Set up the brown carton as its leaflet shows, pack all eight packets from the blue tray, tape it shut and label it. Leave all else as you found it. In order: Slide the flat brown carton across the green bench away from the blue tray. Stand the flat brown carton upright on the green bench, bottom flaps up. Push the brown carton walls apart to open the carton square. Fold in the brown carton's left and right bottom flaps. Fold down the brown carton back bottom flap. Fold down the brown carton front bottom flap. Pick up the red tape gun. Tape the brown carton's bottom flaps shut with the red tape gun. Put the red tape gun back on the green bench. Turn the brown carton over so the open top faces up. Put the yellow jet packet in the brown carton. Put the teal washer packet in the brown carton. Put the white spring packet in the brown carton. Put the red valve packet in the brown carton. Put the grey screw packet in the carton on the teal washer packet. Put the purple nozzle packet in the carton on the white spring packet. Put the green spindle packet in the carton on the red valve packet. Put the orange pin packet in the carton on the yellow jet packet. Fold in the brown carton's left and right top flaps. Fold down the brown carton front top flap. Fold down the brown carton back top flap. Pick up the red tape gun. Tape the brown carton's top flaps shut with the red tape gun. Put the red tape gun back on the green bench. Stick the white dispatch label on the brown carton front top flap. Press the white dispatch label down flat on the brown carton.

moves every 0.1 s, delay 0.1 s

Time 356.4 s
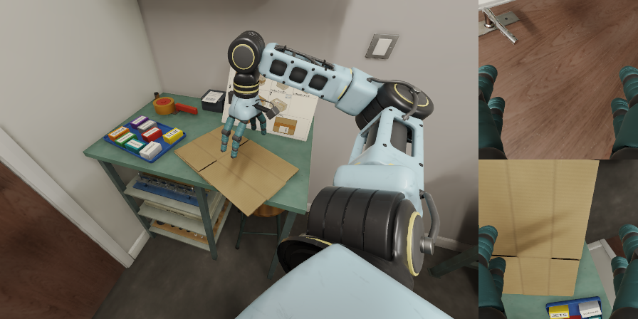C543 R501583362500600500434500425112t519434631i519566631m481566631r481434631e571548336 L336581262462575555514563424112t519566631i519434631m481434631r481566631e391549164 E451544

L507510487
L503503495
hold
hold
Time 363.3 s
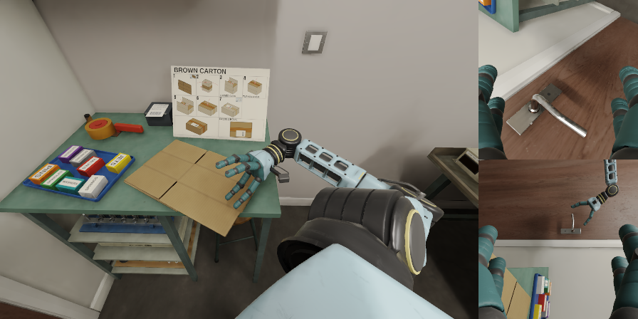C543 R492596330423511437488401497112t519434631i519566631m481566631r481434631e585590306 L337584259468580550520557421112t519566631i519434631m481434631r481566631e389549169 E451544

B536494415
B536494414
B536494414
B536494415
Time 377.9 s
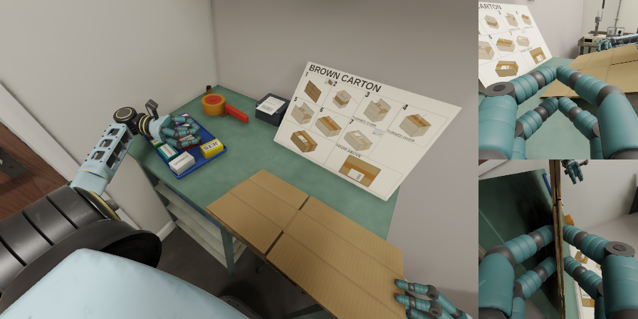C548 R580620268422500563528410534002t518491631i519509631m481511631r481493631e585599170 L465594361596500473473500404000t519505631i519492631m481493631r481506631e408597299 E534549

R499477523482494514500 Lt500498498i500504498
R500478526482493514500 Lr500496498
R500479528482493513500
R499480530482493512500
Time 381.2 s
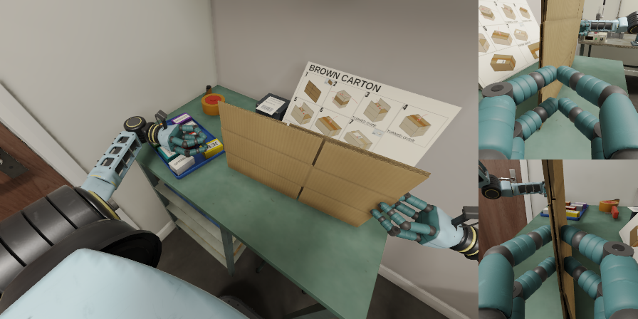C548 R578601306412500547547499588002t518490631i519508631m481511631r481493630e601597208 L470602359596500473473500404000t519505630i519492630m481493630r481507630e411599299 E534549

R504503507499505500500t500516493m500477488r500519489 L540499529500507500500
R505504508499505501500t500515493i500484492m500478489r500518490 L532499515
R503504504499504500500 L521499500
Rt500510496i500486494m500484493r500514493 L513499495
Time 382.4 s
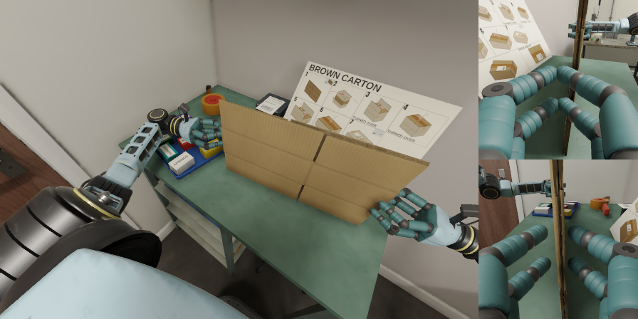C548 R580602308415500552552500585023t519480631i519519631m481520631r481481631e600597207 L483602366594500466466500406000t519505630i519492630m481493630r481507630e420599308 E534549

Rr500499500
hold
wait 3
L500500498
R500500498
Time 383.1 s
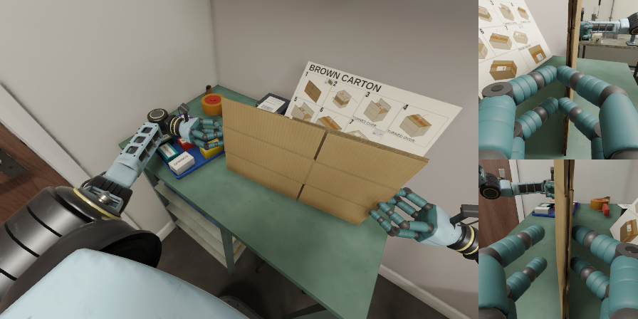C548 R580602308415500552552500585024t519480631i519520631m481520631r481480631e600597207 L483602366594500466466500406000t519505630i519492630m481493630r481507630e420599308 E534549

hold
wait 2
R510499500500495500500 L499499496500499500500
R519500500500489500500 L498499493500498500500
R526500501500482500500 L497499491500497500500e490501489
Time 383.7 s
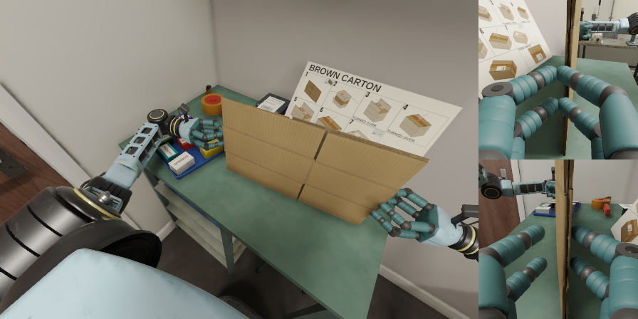C548 R582602308413500548548500587024t519480631i519520631m481520631r481480631e601596211 L483602365595500467467500405000t519505630i519492630m481493630r481507630e419599307 E534549

R525500501500479500500t500505500i500495500m500494500r500505500 L497499492500497500500
R517498501500483500500 L498499494
R508498500t500505500i500495500m500494500r500505500
Rt500505500i500495500m500494500r500505500
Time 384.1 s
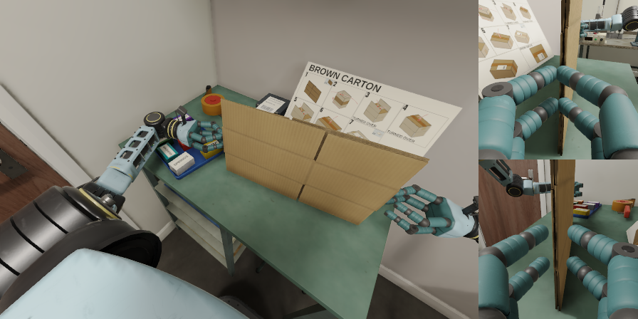C548 R589602308405500531531500595015t519485631i519516631m481515631r481484631e600590227 L482602363595500470470500405000t519505630i519492630m481493630r481506630e416600304 E534549

Rt500505500i500495500m500494500r500505500
Rt500505500i500495500m500494500r500505500
Rt500505500i500495500m500494500r500505500
Rt500505500i500495500m500494500r500505500 L500500499
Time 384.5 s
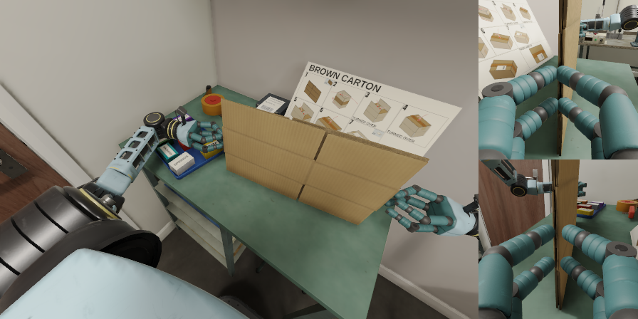C548 R589602308405500530530500595003t519491631i519510631m481508631r481490631e600590228 L482602363595500470470500405000t519505630i519492630m481493630r481506630e416600304 E534549

Rt500505500i500495500r500505500
R499499499t500501499i500498499m500498499r500502499 L501500498
R498499499t500505498i500492497m500492496r500508497 L502499497
R496499500 L504499497
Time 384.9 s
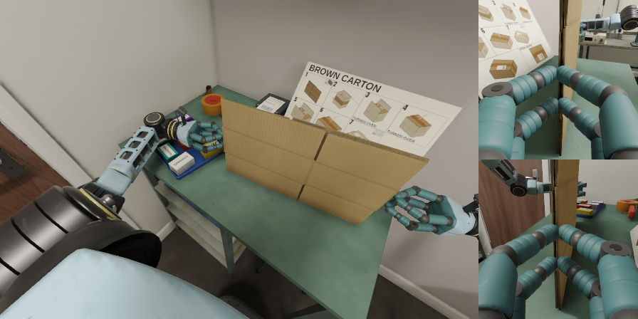C548 R589602308405500530530500595000t519494631i519507631m481505631r481492631e601590227 L483602363595500470470500405000t519505630i519492630m481493630r481506630e416600304 E534549

R496499500i500494498m500493498r500506498 L504499497
R496498500 L504498497
R496497500 L503497497
R496497500t500503499m500494498 L503496497
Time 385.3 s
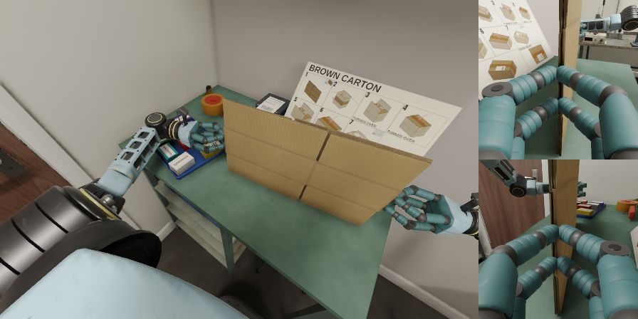C548 R587602308405500530530500595000t519495631i519507631m481505632r481493631e600590227 L484602362595500470470500405000t519504630i519491630m481493630r481506630e416600304 E534549

R495497500t500506497i500489495m500489494r500511495 L504496497
R494498501t500507497i500488495m500488494r500512495 L506497496t500496498i500511495m500510495r500490495
R494498501t500508497i500487494m500487493r500513494 L506498496t500492496i500518491m500517491r500483491
R494499502t500508497i500486493m500486493r500514493 L506499496t500491496i500520490m500518490r500482490
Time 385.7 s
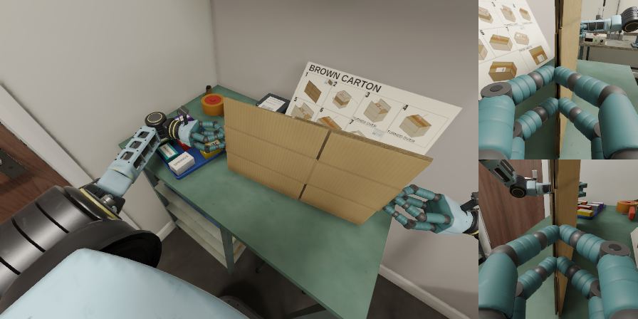C548 R587601309405500530530500595000t519496630i519507631m481504631r481493631e600590227 L484601362595500470470500405000t518501627i519491631m481494630r481505630e416600303 E534549

Rt500508496i500484492m500485492r500515492 Lm500518491r500483491
Rt500509496i500483491m500484491r500517491
Rt500510495i500482490m500483490r500518491 Lr500483491
R496499500t500511495i500481490m500481489r500519490 Lt500492497i500521490m500518491
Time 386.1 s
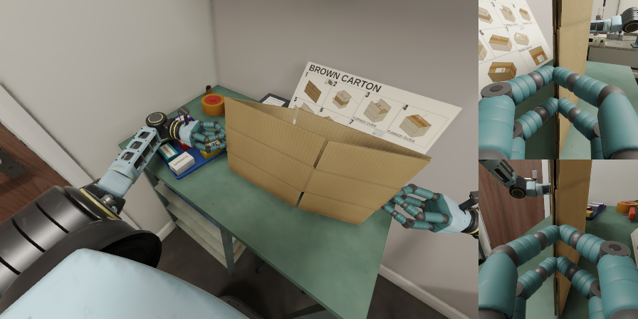C548 R586601309405500530530500595000t519496630i519506631m481504631r481493631e600590227 L485601362595500470470500405000t518501628i519491631m481494630r481505630e416600303 E534549

Lt500491497r500482491
Lm500518491
Rm500481489 Lt500491496
hold
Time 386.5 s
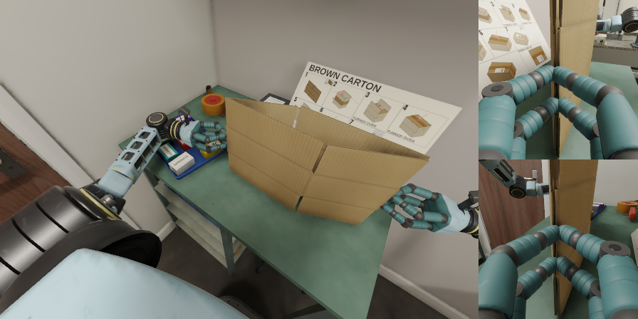C548 R586601309405500530530500595000t519496630i519506631m481504631r481493631e600591227 L485601362595500470470500405000t518501629i519490631m481495630r481505630e416601303 E534549

R497500500 L502499495501498500500
R496500502500502500500 L503500492501496500500
R493500504500505500500 L504500486500493500500
R490500506500508500500 L505500481500490500500
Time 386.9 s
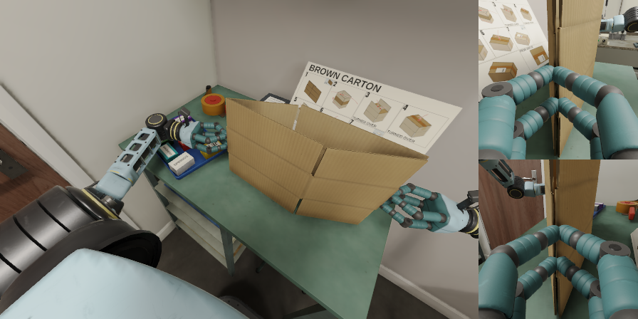C548 R585601310405500532532500595000t519496630i519506631m481504631r481493631e600591226 L486601360596500474474500404000t518501629i519490631m481495630r481505630e415602300 E534549

R487500507500511500500 L506500477500487500500
R484499508500513500500 L507499474500485500500
R482499509500514500500t500510495i500482491m500482490r500518491e499512475 L509499471500483500500
R479499510500515500500t500506498i500488495m500489495r500511495e498511474 L511499469500482500500
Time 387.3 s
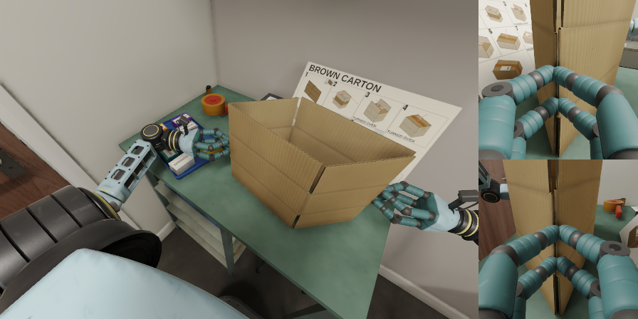C548 R581601313410500544544500590000t519496630i519506631m481504631r481493631e600595219 L488602353599500489489500401000t518501629i519491631m481495630r481505630e411605286 E534549

R476500510500516500500t500505498i500491496m500491496r500509496 L514500469501481500500
R474499510501516500500t500504498 L516499468501481500500
R473499510501512500500r500509496 L518499469501482499500e501501447
R472499511501505500500t500505498i500490495m500490495r500510496 L520498471500486499500i500519491m500516492r500484492e502499456
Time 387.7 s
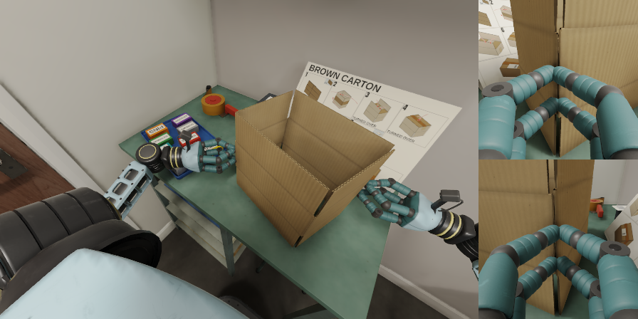C548 R573601318419501558558500581000t519495630i519507631m481504631r481493631e598599212 L493602344599501511511500401000t518501629i519491631m481495630r481505630e410607267 E534549

R471499511500499501500t500506497i500489494m500489494r500511495 L521499474500490499500t500494497i500516493m500513494r500487494
R471500511500496501500t500507497i500487494m500488493r500512494 L523499478500494500500i500517492m500514493r500486493
R473500509500495500500t500508497i500486494m500486493r500513494 L521500482500496500500t500493496i500519491m500516492r500484492
R476500506500496500500t500509496i500485493m500485492r500514493 L519499485500497500500t500492496i500520490m500517491r500483491
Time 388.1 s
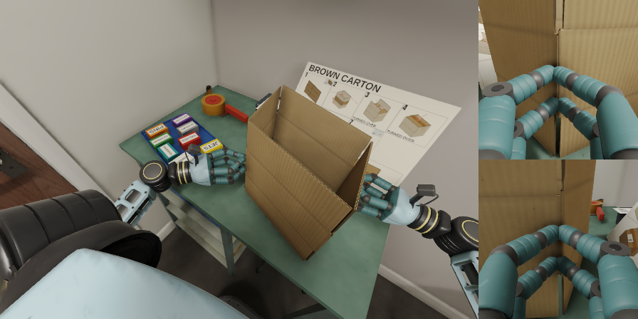C548 R564601321418500557557500582000t519495631i519506631m481505631r481494631e596600215 L500602337598500521521500402000t518501629i519491631m481495631r481506631e411607258 E534549

R481499504t500510495i500484491m500484491r500516492 L515499488t500491496i500521490m500518491r500482491
R485499503i500483491m500483491r500517492 L512499492t500490495i500521489m500518490r500481490
R493500501t500511494i500482490m500481490r500518491 L506499496
R501500499t500512494i500481489m500480489r500519490 L498500500
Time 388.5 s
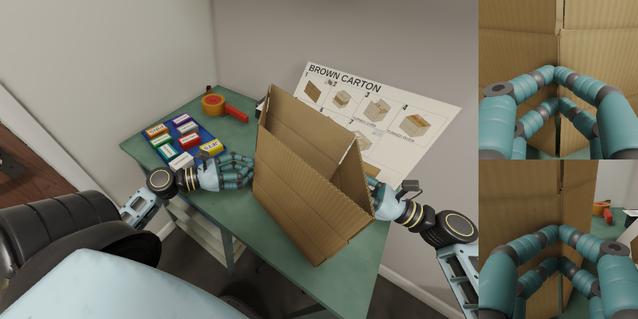C548 R559601323416500555555500584000t519496630i519506631m481504631r481494631e594601217 L504601334597500522522500403000t518501630i519491631m481495631r481505631e412607256 E534549

R512501496t500506497i500489494m500489494r500510495 L488501502
R520501493t500501499i500496498m500495498r500503498 L479501504
R525501492i500496498m500496498 L474501505
R526502492t500501499i500496498 L474502506
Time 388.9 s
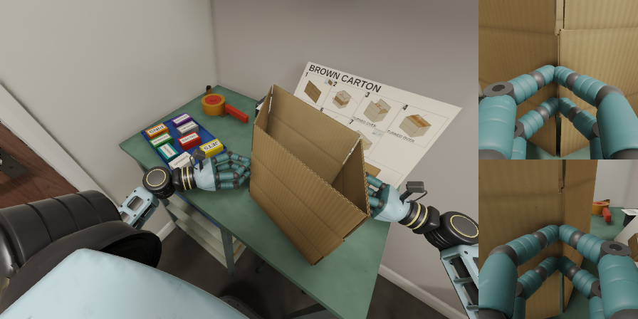C548 R564602321416500555555500584000t519494630i519507631m481505631r481492631e595601216 L499602336598500522522500402000t518501630i519491631m481495631r481505631e411606255 E534549

R525502493r500504498 L475502506
R525501493 L475501506
R524499492 L475500505
R523498491m500496498e508492498 L475499504
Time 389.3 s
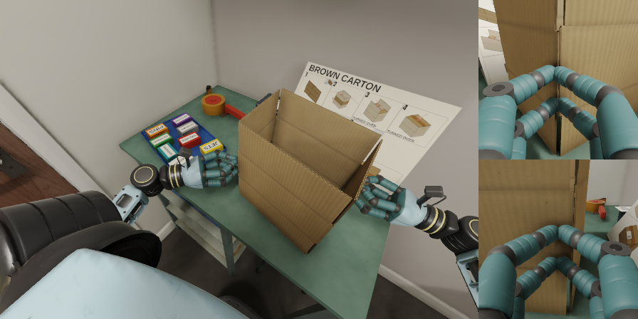C548 R573602319416500555555500584000t519494630i519507631m481505631r481492631e597599216 L491602338598500522522500402000t518501630i519491631m481495631r481505631e410605254 E534549

R522495490t500496501i500502500m500502500r500499500 L476495502
R523489490t500473507i500525506m500526506r500475506 L475489501
R519487491t500451504i500551503m500553503r500449503 L479487499
R513489494t500447498i500556499m500557499r500445499 L486489499
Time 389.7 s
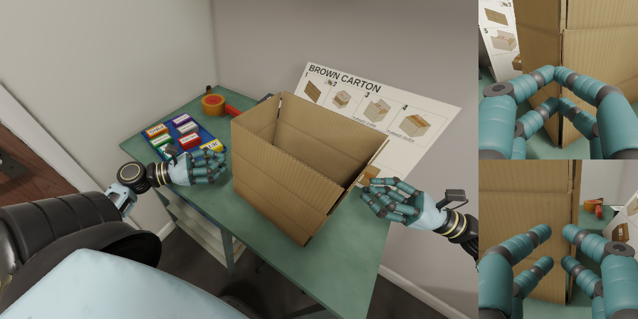C548 R580600316416500555555500584043t519468637i519528636m481527637r481471636e600597214 L483600339598501522522500402000t518501630i519491631m481495631r481505631e409604253 E534549

Ri500539495m500541494
Rm500520494 Lt500491495r500482490
Ri500507497r500493497 Lt500497498i500511495m500509495r500491495
Lt500501500i500505498m500503498r500497498
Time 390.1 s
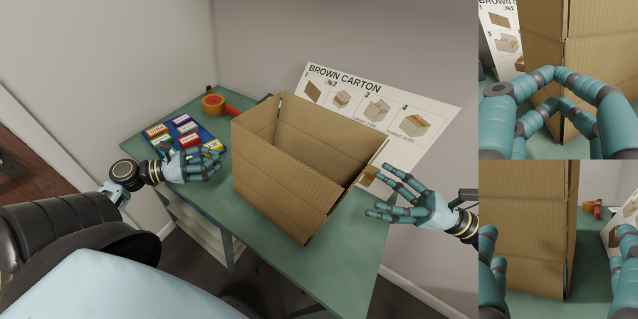C548 R582599316416500555555500584112t519434631i519566632m481566632r481434632e600596214 L481599338598500522522500402000t518502630i519491631m481495631r481506631e408603252 E534549

Ri500501499r500500499 Lm500502498r500497498
Rt500501500m500499500 Lr500497498
R499495498503496497500i500499500 L502490499499503499500t500499499i500504497
R498487498508491492500 L506472499496509496500i500504498
R496478498514484486500 L511450499492516493500e483495541
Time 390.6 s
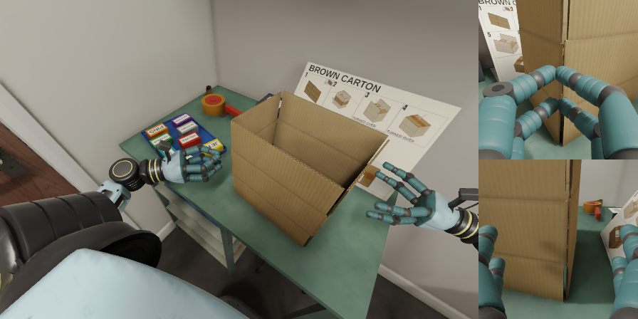C548 R581598315414501552552496585112t519434631i519566631m481566631r481434631e601595216 L482596339598499519519498402000t518504630i519491631m481493630r481506630e407603255 E534549

R495469498519479481500 L516432498489522491500t500499500
R494464498521475477500 L518422498487526490500
R493461497522473475500 L520417497487528490500
R494460496522473473500 L522415496486529494500r500497499e494476584
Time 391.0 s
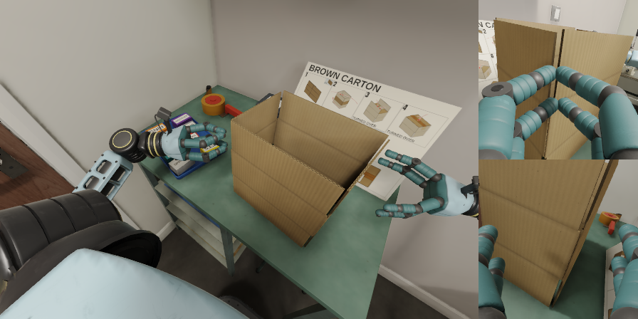C548 R580587314406513530525467591112t519434631i519566631m481566631r481434631e603587227 L488573338599490493492484402000t518504630i519491631m481493630r481506630e402600275 E534549

R493460496521473472500 L525415495486531499500e503470591
R493461496519475473500 L527420494487531505500e514464592
R494464496517477475500 L527429494488530510500e519455586
R495468496515480477500e501459523 L526437494490528513500
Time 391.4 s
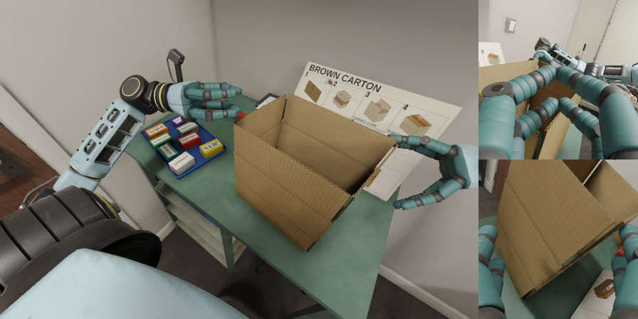C548 R577575313408538508485446583112t519434631i519566631m481566631r481434631e604574238 L497547335591490461460469414000t518504630i519491631m481493630r481507630e405589304 E534549

R494468495514481477500e502456518 L526446495491523519500e525441566
R493466494513481475500e502450514 L527454495492518526500e539451559
R492463494513480472500e501443512 L530464494493513534500e553460553
R491460494513480468500e498436510 L535476492494508540500e541475535
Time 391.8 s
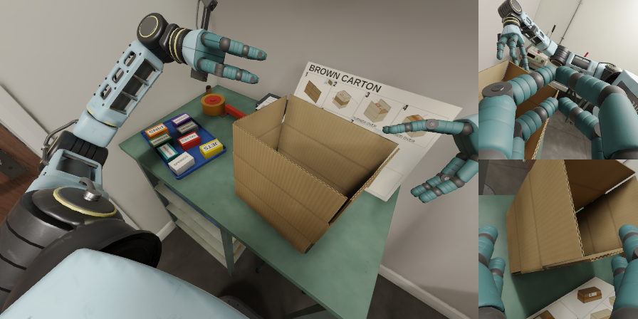C548 R575565311421562497453443567112t519434631i519566631m481566631r481434631e604559243 L505532334580507440451449429000t518504630i519491631m481493630r481507630e416573324 E534549

R491457494512481465500e493431508 L538491491494501544500
R490454493512483462500e489428503 L538509490495491544500
R489452492511484461500e483427499 L535522490495485542500i500505498
R488452492510486460500e476426496 L530529491496481536500
